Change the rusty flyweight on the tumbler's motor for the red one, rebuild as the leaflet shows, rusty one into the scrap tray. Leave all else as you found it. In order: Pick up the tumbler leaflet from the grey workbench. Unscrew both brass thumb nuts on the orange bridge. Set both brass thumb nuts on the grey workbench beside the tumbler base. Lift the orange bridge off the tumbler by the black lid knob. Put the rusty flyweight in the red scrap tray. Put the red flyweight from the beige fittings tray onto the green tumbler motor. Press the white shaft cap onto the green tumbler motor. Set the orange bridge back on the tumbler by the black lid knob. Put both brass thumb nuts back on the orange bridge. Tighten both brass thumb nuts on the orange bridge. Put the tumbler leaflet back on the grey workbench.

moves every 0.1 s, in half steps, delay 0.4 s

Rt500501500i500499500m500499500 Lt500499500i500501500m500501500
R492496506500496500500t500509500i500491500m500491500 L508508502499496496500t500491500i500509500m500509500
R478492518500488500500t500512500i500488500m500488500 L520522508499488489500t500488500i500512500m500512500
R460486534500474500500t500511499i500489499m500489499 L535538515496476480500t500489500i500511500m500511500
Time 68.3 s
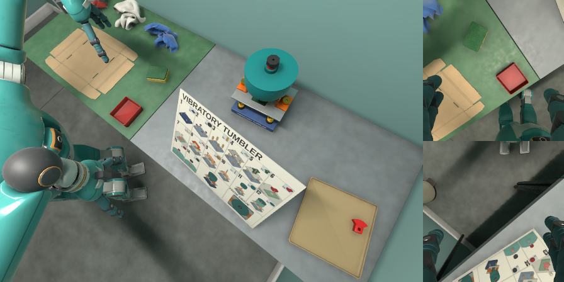C570 R422627263500600500481500598126t500425646i512574647m488574647e388583198 L405607375500600499519499402126t500575645i512426647m488426647e347571417

R443480550500458500500t500508499i500490499m500490499 L548552521490462470500t500492500i500511500m500511500
R435478555500446500500t500506500i500489500m500489500 L554556523484456462500t500494500i500511500m500511500e473542542
R436478554500440500500t500506500i500488500m500488500 L550554521481454459500t500494500i500511500m500511500
R441478551499438502500t500506500i500488500m500488500 L547550518477454458500t500494500i500511500m500511500
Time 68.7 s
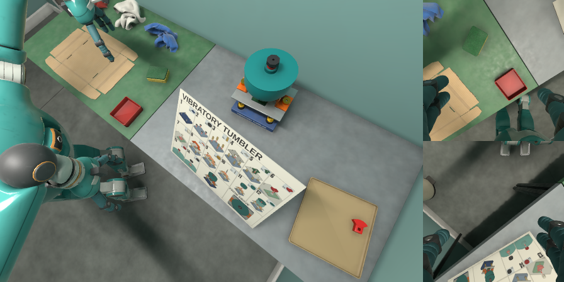C570 R419626266500600500475500597111t500435646i512563647m488563647e388582198 L408611376505600499525498403111t500565646i512436647m488436647e346572418

R441480549499438502500t500507500i500488500m500488500 L545548518473454458500t500493500i500511500m500511500
R444480548500438500500t500508500i500488500m500488500e511478541 L543548517470456462500t500492500i500511500m500511500
R444480548500438500500t500509500i500495500m500495500e509476545 L543550517468456461500t500492500i500512500m500512500
R444480548500438500500t500509500i500495500m500495500e513480548 L545550518464460462500t500491500i500512500m500512500
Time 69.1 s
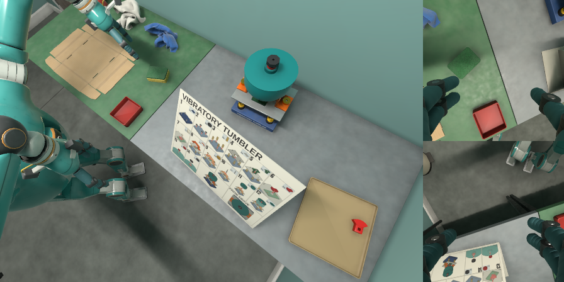C570 R405621277501600500439500579089t500444646i512550647m488550647e391578204 L420622381534594494551476417090t500557646i512449647m488449647e341580426

R441480551499438502500t500509500i500496500m500496500e513482554 L547550518460464461500t500491500i500512500m500512500
R438478552499440502500t500509500i500497500m500497500 L550552520457466462500t500491500i500512500m500512500
R441478551499448502500t500505499i500493499m500493499 L550554520458470466500t500489500i500513500m500513500
R446480546502456501500t500501500i500499500m500499500 L547550518463478470500t500488500i500513500m500513500
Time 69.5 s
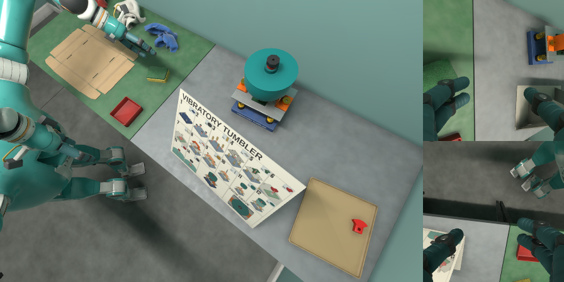C570 R393617288501600500410501543068t500453646i512539647m488539647e394574213 L430632385562578491563444446067t500547646i512463647m488463647e333587432

R457486537502470501500t500502500 L542542515473486477500t500487499i500506499m500506499
R469490526500482500500 L530530511483490487500t500487499i500505499m500505499
R486494512 L515514505492494493500t500487500
Lt500493498i500508498m500508498
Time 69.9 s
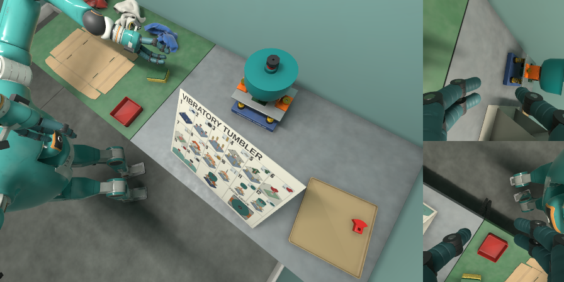C570 R380612299500600499400500502054t500462645i512533646m488533646e396570226 L441643389582556488553418481040t500535646i512478647m488478647e331595436

Lt500499500i500501500m500501500
Lt500494498i500503499m500503499
Lt500500501i500498501m500498501
Lt500495498i500504499m500504499 B501498501
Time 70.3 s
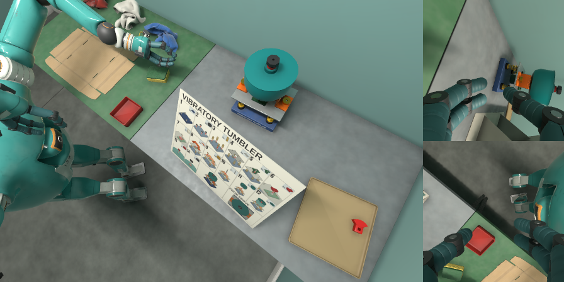C570 R375610304501600500401501490054t500464645i512534647m488534647e396567234 L446649391587547487546412493018t500519646i512484646m488484646e334601436

Lt500486494i500511496m500511496 B502496503
Lt500500501i500498501m500498501 B504494504
B505491506
B506489507
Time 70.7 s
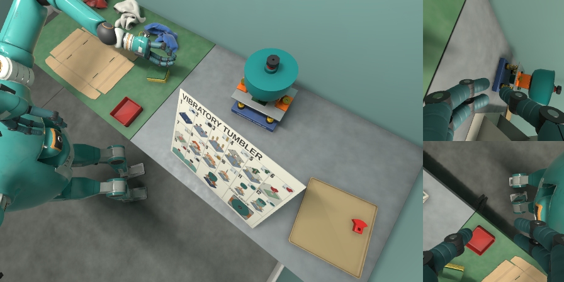C570 R375610303501600500400501490053t500464645i512534647m488534647e396567234 L446648391587547487546412493012t500516645i512487646m488487646e334601436

B507486509
B508484510
B510482512
B511480514
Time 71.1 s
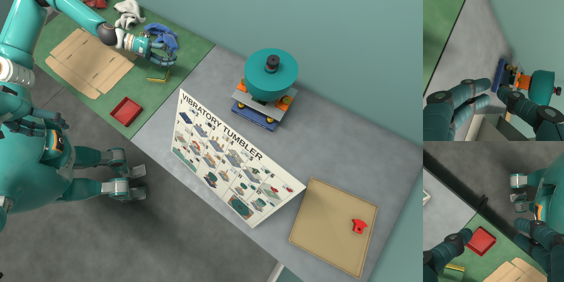C570 R377610302501600500401501489053t500464645i512534647m488534647e399567233 L447649390588547488546412494010t500514645i512487646m488487646e334601434

B512478515
B513477516
B515475517
B516472518
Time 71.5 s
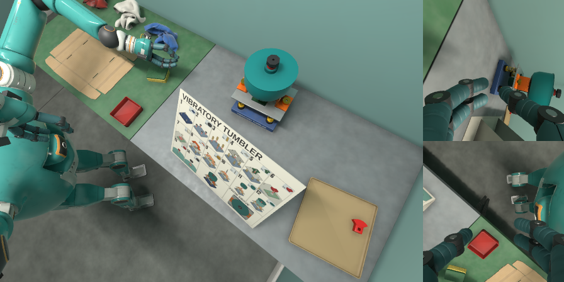C570 R382610298501600500401501486053t500464645i512534647m488534647e405567230 L449648389588547491547412495013t500516645i512486647m488486647e335601430

B516471519
B517469521
R498500499 B518468522
B519467522
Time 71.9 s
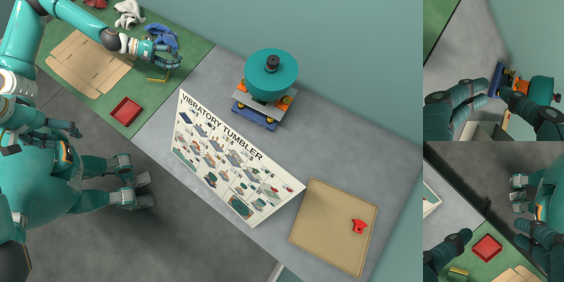C570 R390610293501600500402501481053t500464645i512534647m488534647e416567227 L452648387588547496547412498013t500516645i512486647m488486647e336601423

B519465523
B520464524
B521463525
B522462526
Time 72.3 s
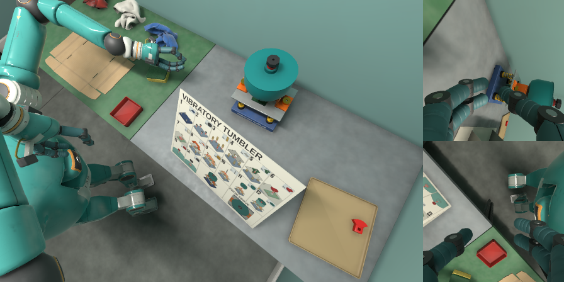C570 R400610287501600500403501475053t500464645i512534647m488534647e430567222 L457648385588547501547412501013t500516645i512486647m488486647e338601413

B522462526
B522461526
B522460526
B522460527
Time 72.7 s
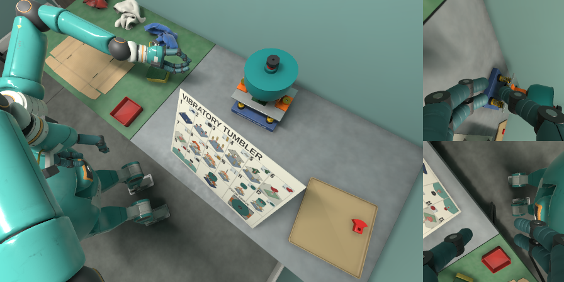C570 R412610281501600500405501467053t500464645i512534647m488534647e447567219 L462648382588547508547412504013t500516645i512486647m488486647e342601402

B523460527
B523460527
B523460526
B522461526
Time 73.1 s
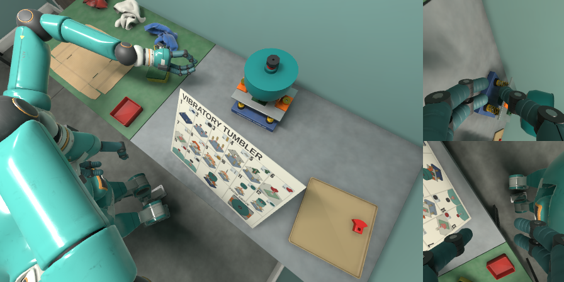C570 R427610275501600500408501460053t500464645i512534647m488534647e466567216 L468648380587547515546412508013t500516645i512486647m488486647e346601391

B522461527
B522461527
B522461526
B521463524
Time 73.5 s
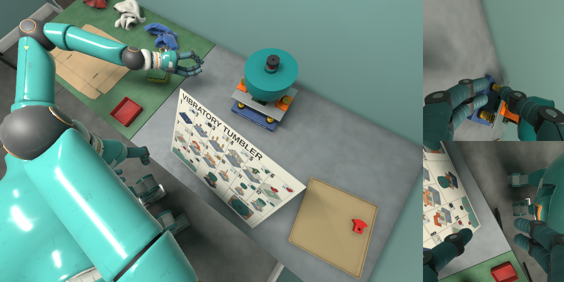C570 R442610271501600500412501453053t500464645i512534647m488534647e486567215 L474648379586547522545412511013t500516645i512486647m488486647e352601379

B521464524
B520465524
B519465524
B518466522
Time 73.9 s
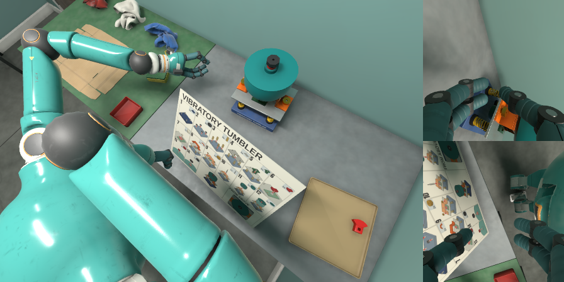C570 R456610268500600500416501446053t500464645i512534647m488534647e504567216 L480648378584547528544412515013t500516645i512486647m488486647e358601369

L500500500 B518468521
B517470520
B516472520
B515473518
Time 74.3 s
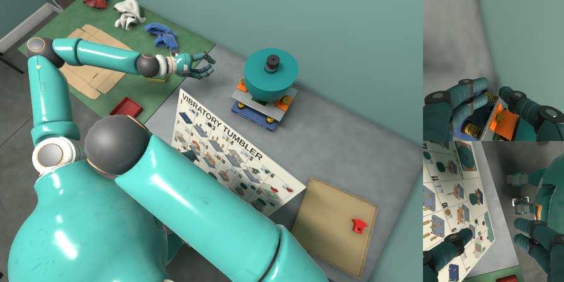C570 R469610266501600500420500440053t500464645i512534647m488534647e522567217 L485648378581547534543412518013t500516645i512486647m488486647e365601360

B514475517
B513476516
B512478514
B511481513
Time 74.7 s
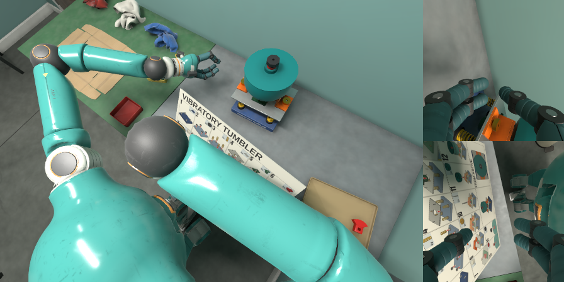C570 R481610265500600500424500435053t500464645i512534647m488534647e536567220 L490649378579547539542412521013t500516645i512486647m488486647e371601352

B510483511
B508485510
B507487509
B506489507
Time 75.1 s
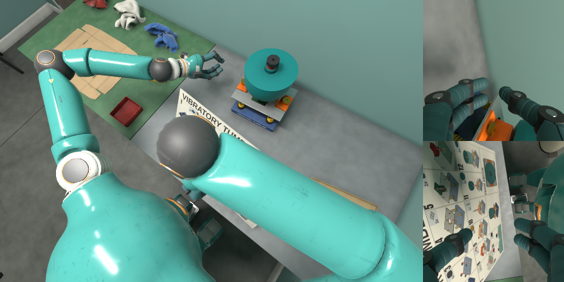C570 R490610265500600500427500432053t500464645i512534647m488534647e548567222 L494649378577547543541412523013t500516645i512486647m488486647e376601346

B504492505
B503494504
hold
hold
